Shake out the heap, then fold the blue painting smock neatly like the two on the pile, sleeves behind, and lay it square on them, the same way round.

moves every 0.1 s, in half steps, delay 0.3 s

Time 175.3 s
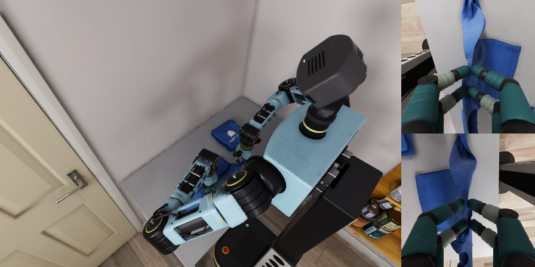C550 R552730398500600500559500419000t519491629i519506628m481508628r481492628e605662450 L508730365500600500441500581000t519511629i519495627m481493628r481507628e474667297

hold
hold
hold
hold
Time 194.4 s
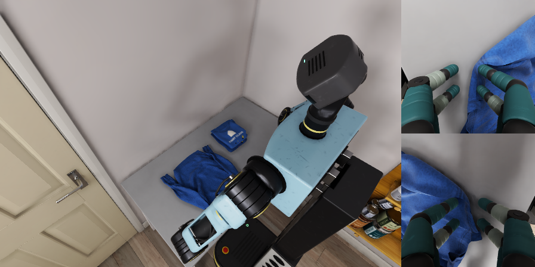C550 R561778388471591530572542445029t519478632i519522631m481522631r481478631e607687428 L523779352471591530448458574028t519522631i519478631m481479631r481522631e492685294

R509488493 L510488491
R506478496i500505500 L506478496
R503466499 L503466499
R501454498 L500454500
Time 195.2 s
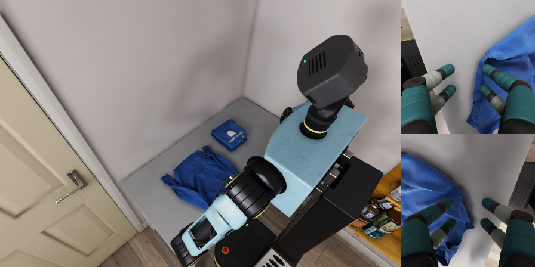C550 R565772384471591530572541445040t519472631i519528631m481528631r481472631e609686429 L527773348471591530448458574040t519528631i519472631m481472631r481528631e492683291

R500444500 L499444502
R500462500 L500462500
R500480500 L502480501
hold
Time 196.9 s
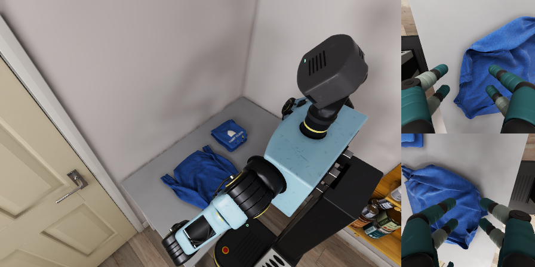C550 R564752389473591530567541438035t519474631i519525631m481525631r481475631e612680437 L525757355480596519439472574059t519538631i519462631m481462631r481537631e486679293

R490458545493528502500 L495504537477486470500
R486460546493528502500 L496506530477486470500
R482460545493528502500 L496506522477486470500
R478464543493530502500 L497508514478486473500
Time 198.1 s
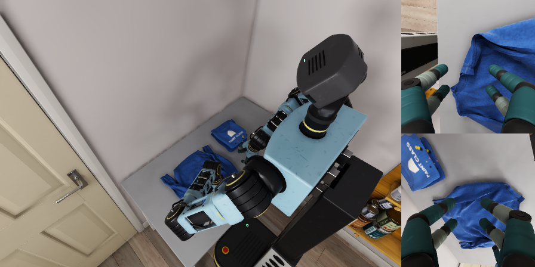C550 R555733411486595528524531408035t519474631i519526631m481526631r481474631e618669447 L524764367521596484425527560059t519538631i519462631m481462631r481538631e487682310

R461470543490540503500 L503542497497498497500
R459472543490540503500 L503530499
R458472545490540503500 L503520499498498499500
R458474545489538502500 L501510496
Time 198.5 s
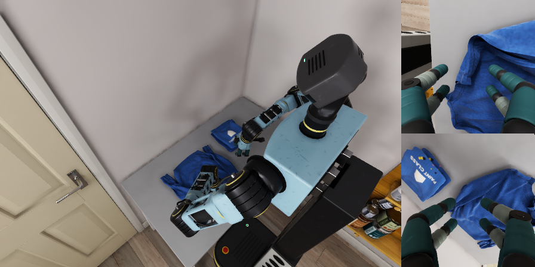C550 R549728418491596525501525403035t519474631i519526631m481526631r481474631e617668448 L524774367526595481425532558059t519538631i519462631m481462631r481538631e491685314

R458474546490538503500 L506504494
R455474548490540503500 L512500491
R455476548490540503500 L515500486
R455476548490540503500 L521500484
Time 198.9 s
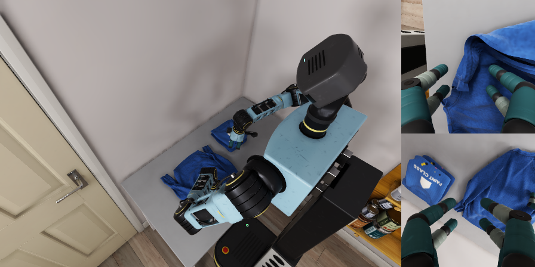C550 R542724426495598520478519404035t519474631i519526631m481526631r481474631e613667448 L524778367527594479425534556059t519538631i519462631m481462631r481538631e493686315

R455478550490540503500 L523500483
R452478551490540503500 L524500481
R451480553490540503500e460486500 L524500481
R451480553490540503500 L524500481
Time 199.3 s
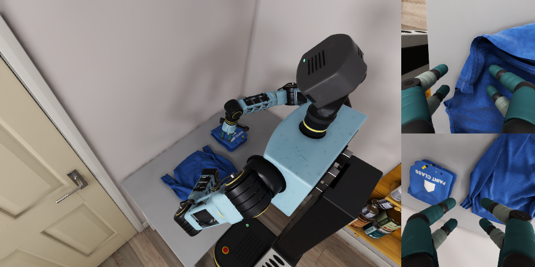C550 R535720434498599515456513411035t519474631i519526631m481526631r481474631e609666448 L526778365527594480425534556059t519538631i519462631m481462631r481538631e493687314

R451482553490538503500 L525500479
R452482551490536503500 L525498479
R456486546492534504500 L524498481
R460488541494530504500 L524500481
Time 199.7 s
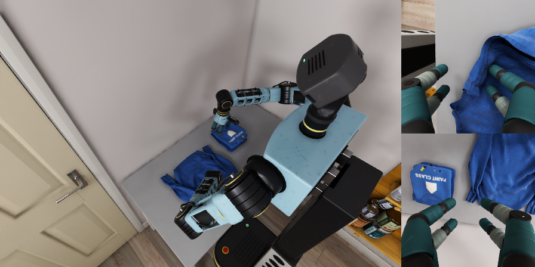C550 R526717443500600509437507423035t519474631i519526631m481526631r481474631e602664448 L530779362527594480425534556059t519538631i519462631m481462631r481538631e493687312

R466490535495526502500 L526500482
R473492528497520503500 L524500481
R479494522497516503500 L521500482
R486496516497512501500 L517500487
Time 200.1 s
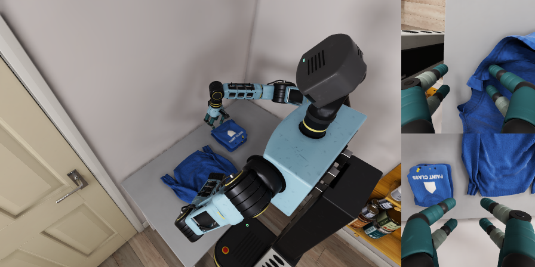C550 R518714451501600503422502437035t519474631i519526631m481526631r481474631e595662447 L534778359527594480425534556059t519538631i519462631m481462631r481538631e494687310

R492496510 L512500490
R496496505 L508500494
hold
hold
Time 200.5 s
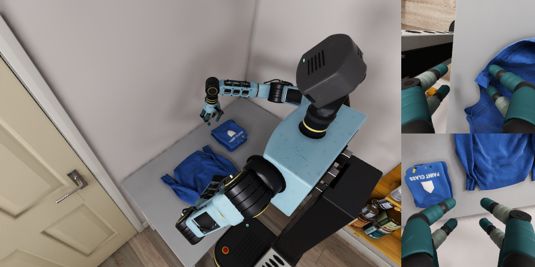C550 R514714456500600500416500446035t519474631i519526631m481526631r481474631e590661446 L538779357527594480425534556059t519538631i519462631m481462631r481538631e495688308

hold
R503500499 L503498497
L506498494
L511498487
L515500482
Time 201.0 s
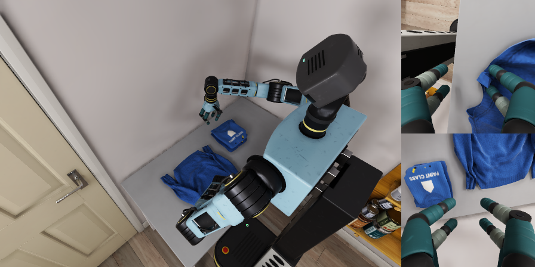C550 R513713457500600500415500447035t519474631i519526631m481526631r481474631e589660446 L538779356527594479425534556059t519538631i519462631m481462631r481538631e495688308

L519500477501502498500
L519500477
L520498475
L519498477
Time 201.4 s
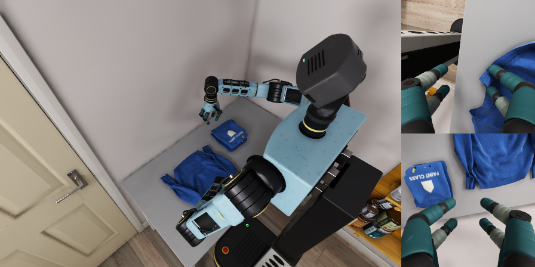C550 R513713457500600500415500447035t519474631i519526631m481526631r481474631e589661446 L540779354527594480425534557059t519538631i519462631m481462631r481538631e495688307

L518500481
L513498488
L507498492
L504494495
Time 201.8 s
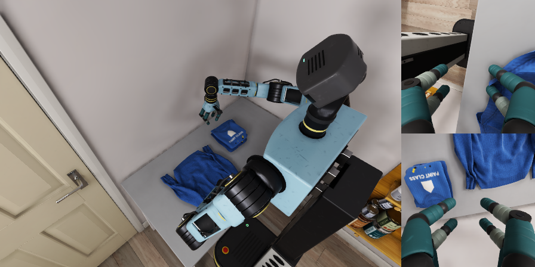C550 R513713457500600500415500447035t519474631i519526631m481526631r481474631e589661446 L543778350527594480425534557059t519538631i519462631m481462631r481538631e495688304

L501490496
L501484498
L501478498
L501472498
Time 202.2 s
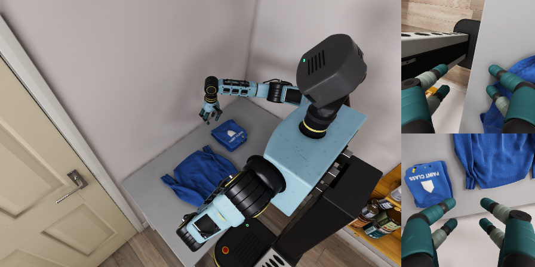C550 R513713457500600500415500447035t519474631i519526631m481526631r481474631e589660446 L544778349528594480425534557059t519538631i519462631m481462631r481538631e495688303

L501466498
L499460497
L497454497
L498450495500498500500t500494500i500506500m500506500r500494500
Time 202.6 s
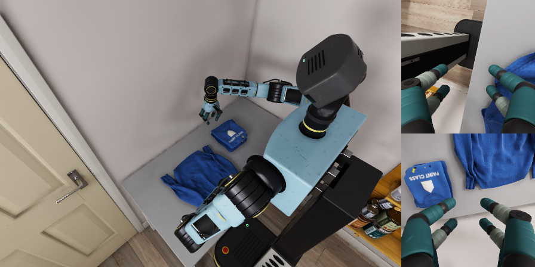C550 R513713457500600500415500447035t519474631i519526631m481526631r481474631e589660446 L544774349527594480425534557059t519538631i519462631m481462631r481538631e494687302

L495448496499492502500t500498500i500503500m500503500r500497500
L490446499499484504500t500490499i500515498m500515498r500485498
L476444506498474506500t500495500i500505500m500505500r500495500
L463442514497466508500t500495500i500505500m500505500r500495500
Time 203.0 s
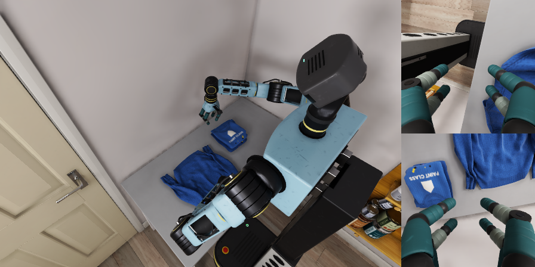C550 R513713457500600500415500447035t519474631i519526631m481526631r481474631e589661446 L544766349527594480425534557055t519535631i519464631m481464631r481536631e491685300

L446442525499462510500
L434442536499462510500t500492498i500514497m500514497r500486497
L422442546499460510500t500497500i500502500m500503500r500498500
L413442552499460510500t500493499i500511497m500510498r500489498
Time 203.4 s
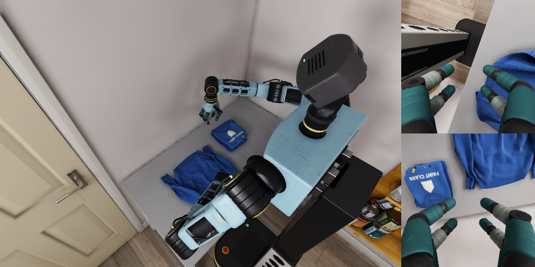C550 R513713457500600500415500447035t519474631i519526631m481526631r481474631e589661446 L539757350527595483416531544041t519529631i519472631m481471630r481528631e488682297

L406442555499460510500t500502501i500495501m500496501r500504501
L403444558499460510500t500502501i500496501m500496501r500504501
L403446558499460510500
L405448557499460510500m500497501
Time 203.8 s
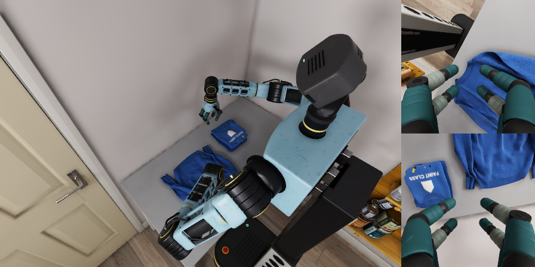C550 R513713457500600500415500447035t519474631i519526631m481526631r481474631e589661446 L526747358524596489406526524027t519523630i519480630m481479629r481520630e483677296

L411450553499462510500
L418452551499462510500
L424456547499464510500
L429458545500466511500
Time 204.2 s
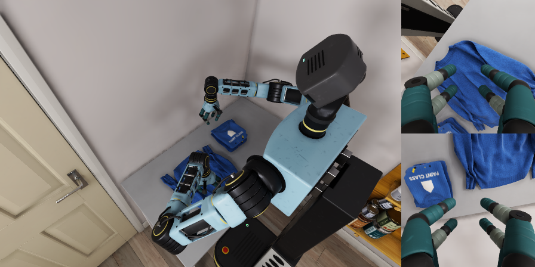C550 R513713457500600500415500447035t519474631i519526631m481526631r481474631e589661446 L509738368521598493402521501035t519526631i519475631m481474631r481525631e479673298

L430458541500468511500
L430458541501470509500
L432460541499470508500
L433462540499468508500
